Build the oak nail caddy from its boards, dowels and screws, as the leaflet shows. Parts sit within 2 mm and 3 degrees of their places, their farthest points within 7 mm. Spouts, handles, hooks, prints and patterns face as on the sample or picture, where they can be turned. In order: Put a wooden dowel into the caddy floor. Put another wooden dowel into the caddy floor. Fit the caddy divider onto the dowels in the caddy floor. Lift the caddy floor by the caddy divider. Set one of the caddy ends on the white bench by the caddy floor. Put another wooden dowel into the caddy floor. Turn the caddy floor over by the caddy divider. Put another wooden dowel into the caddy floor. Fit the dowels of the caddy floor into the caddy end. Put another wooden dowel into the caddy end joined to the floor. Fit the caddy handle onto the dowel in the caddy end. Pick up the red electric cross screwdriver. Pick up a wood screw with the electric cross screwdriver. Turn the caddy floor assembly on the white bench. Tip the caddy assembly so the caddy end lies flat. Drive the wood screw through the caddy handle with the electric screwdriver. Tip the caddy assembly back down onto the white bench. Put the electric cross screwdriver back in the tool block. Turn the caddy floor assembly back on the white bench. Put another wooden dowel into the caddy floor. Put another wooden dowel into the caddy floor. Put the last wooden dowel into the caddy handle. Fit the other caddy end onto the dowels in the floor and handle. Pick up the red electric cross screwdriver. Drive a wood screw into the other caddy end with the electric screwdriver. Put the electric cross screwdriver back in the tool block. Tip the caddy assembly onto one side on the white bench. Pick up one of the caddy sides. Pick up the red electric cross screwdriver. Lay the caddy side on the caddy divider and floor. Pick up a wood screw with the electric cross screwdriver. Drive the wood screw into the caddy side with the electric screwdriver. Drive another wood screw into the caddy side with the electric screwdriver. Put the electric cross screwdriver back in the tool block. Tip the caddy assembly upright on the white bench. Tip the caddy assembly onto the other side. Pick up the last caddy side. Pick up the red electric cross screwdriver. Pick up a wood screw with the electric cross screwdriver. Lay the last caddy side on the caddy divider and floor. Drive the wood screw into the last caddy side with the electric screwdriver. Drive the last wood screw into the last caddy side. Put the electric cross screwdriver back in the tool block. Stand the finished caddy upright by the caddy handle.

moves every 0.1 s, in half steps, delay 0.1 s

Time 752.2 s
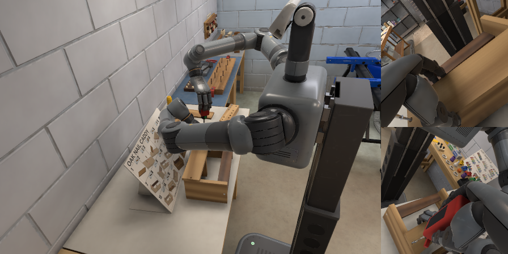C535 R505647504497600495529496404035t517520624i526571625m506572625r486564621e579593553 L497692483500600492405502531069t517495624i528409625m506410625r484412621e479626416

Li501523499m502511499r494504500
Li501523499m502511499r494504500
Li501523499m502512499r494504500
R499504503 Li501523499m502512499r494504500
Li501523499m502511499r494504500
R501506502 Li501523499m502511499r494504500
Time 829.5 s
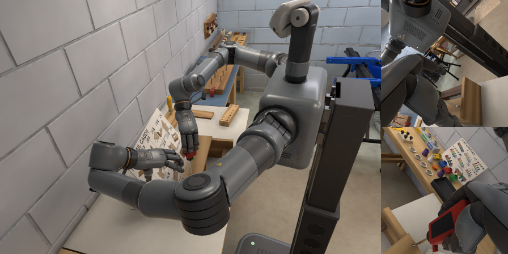C535 R490650434498600492515492401032t497519620i525562623m506572624r486567621e536599532 L467649398517593533406526477096t516510623i529397624m506397625r482397621e498598325

R497522500
hold
hold
hold
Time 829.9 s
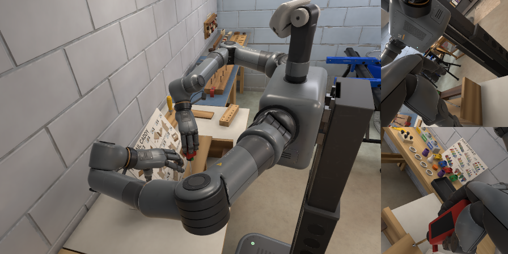C535 R490650434498600492516492402032t497519620i525562623m506572624r486567621e536599532 L467649398517593533406526477096t516510623i529397624m506397625r482397621e498598325

hold
R499520502
hold
hold
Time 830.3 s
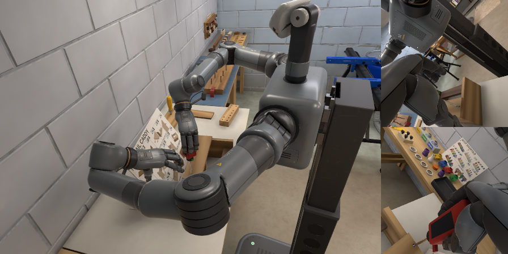C535 R490650434498600492516492402032t497519620i525562623m506572624r486567621e536599532 L467649398517593533406526477096t516510623i529397624m506397625r482397621e498598325

hold
hold
hold
hold
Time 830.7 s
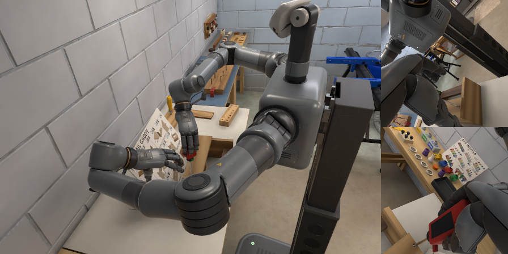C535 R490651434498600492516492402032t497519620i525562623m506572624r486567621e536599532 L467649398517593533406526477096t516510623i529397624m506397625r482397621e498598325

hold
hold
hold
hold
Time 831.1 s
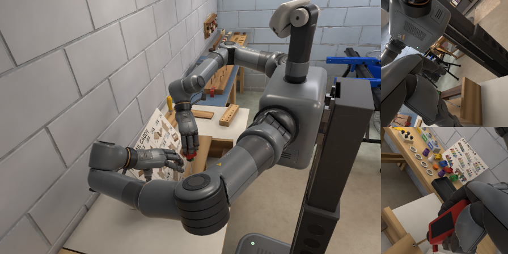C535 R490651434498600492516492402032t497519620i525562623m506572624r486567621e536599532 L467649398517593533406526477096t516510623i529397624m506397625r482397621e498598325

hold
hold
hold
hold
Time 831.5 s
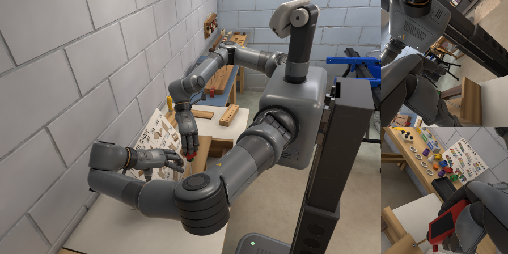C535 R490651434498600492516492402032t497519620i525562623m506572624r486567621e536599532 L467649398517593533406526477096t516510623i529397624m506397625r482397621e498598325

hold
hold
hold
hold
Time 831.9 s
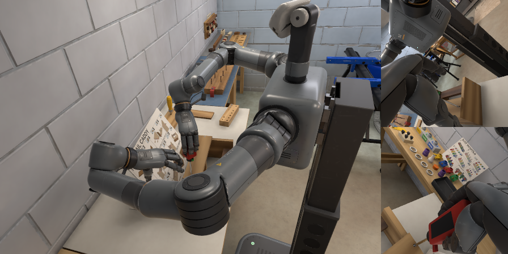C535 R490651434498600492516492402032t497519620i525562623m506573624r486567621e536599532 L467649398517593533406526477096t516510623i529397624m506397625r482397621e498598325

hold
hold
hold
hold
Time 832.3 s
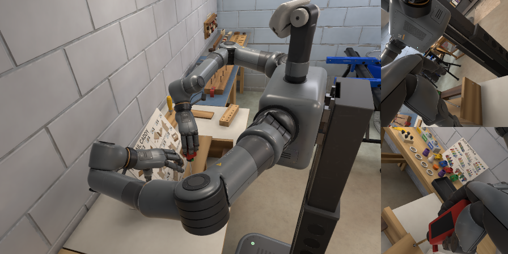C535 R490651434498600492516492402032t497519620i525562623m506573624r486567621e536599532 L467649398517593533406526477096t516510623i529397624m506397625r482397621e498598325

hold
hold
hold
hold
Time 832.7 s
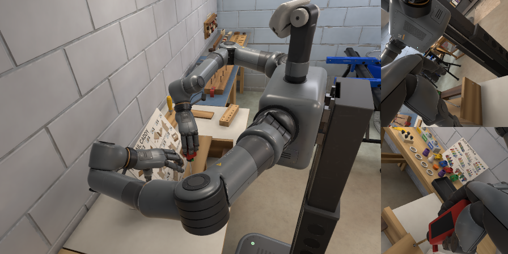C535 R490651434498600492516492402032t497519620i525562623m506573624r486567621e536599532 L467649398517593533406526477096t516510623i529397624m506397625r482397621e498598325

hold
hold
hold
hold
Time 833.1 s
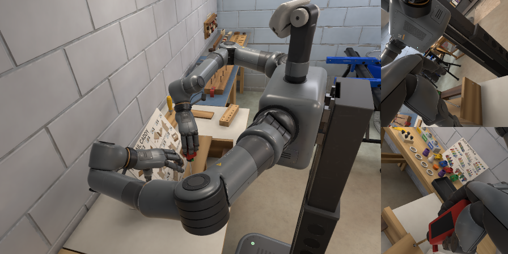C535 R490651434498600492516492402032t497519620i525562623m506573624r486567621e536599532 L467649398517593533406526477096t516510623i529397624m506397625r482397621e498598325

hold
hold
hold
hold
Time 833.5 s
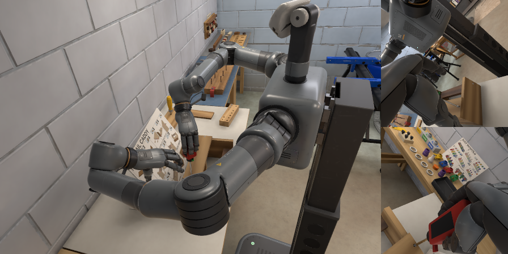C535 R490651434498600492516492402032t497519620i525562623m506573624r486567621e536599532 L467649398517593533406526477096t516510623i529397624m506397625r482397621e498598325

R498516503
hold
R499518502
R497522500
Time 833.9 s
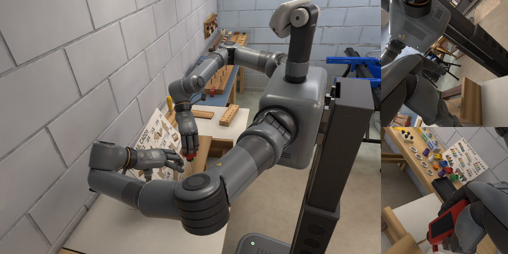C535 R490651434498600492516492402032t497519620i525562623m506573624r486567621e536599532 L467649398517593533406526477096t516510623i529397624m506397625r482397621e498598325

R497524500500502497500
R498526503
R498528503
hold
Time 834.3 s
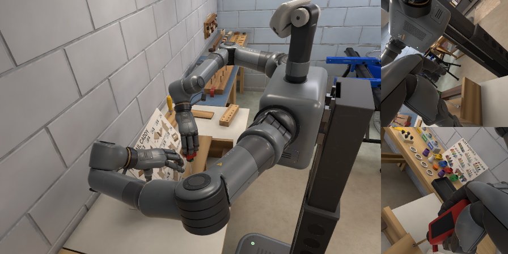C535 R490651434498600492516492402031t497519620i525562623m506573624r486567621e536600532 L467649398517593533406526477096t516510623i529397624m506397625r482397621e498598325

R499528502
R499530502
hold
R498530503
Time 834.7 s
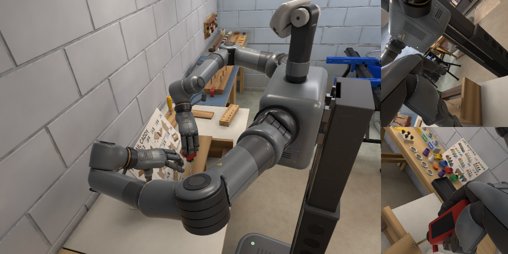C535 R490652434498600492516492402031t496519620i525562623m506573624r486567621e536600532 L467649398517593533406526477096t516510623i529397624m506397625r482397621e498598325

R498530503
R498530503
R498530503
R498532503
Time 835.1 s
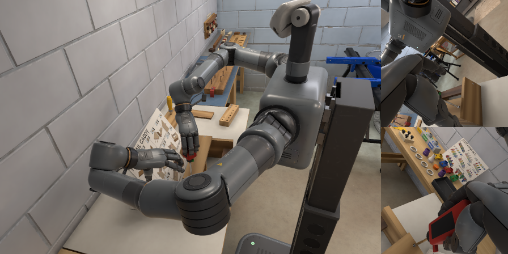C535 R490652434498600492516492402031t496519620i525562623m506573624r486567621e536600532 L467649398517593533406526477096t516510623i529397624m506397625r482397621e498598325

hold
R498532503
R498532503
R498532503
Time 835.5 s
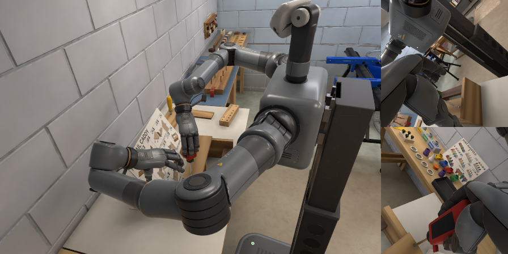C535 R490652434497600491516492402031t496519620i525562623m506573624r486567621e536600532 L467649398517593533406526477096t516510623i529397624m506397625r482397621e498598325

R498532503
R498534503
hold
hold
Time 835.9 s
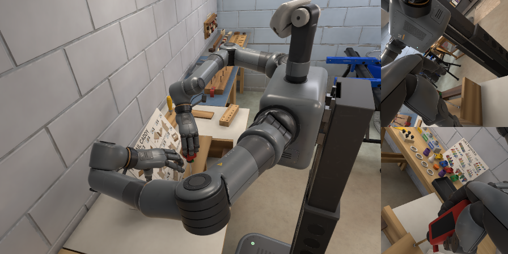C535 R490653434497600491517492402031t495520620i525562623m506573624r486568621e536600532 L467649398517593533406526477096t516510623i529397624m506397625r482397621e498598325

R496534505e502506501
R496534505e503508502
Re503508502
R498536503
